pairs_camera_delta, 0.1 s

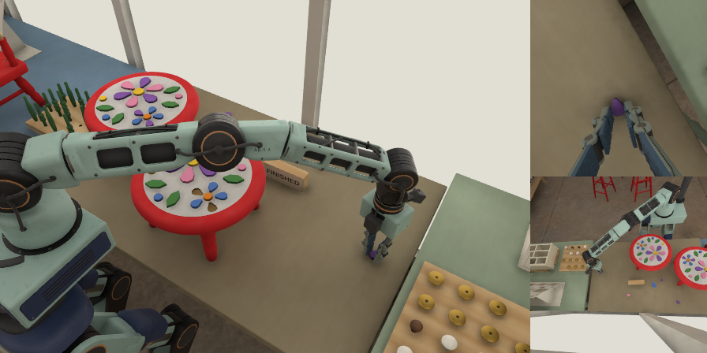R 262 181 1049, 1 69 73, 64 56 -54, 19. Base. Camera 917, -1 -69 -73

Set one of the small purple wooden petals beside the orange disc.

position x=+0 y=-3 z=-3 grip=-19 | base forward=+0 left=+0 turn_left=+0.0
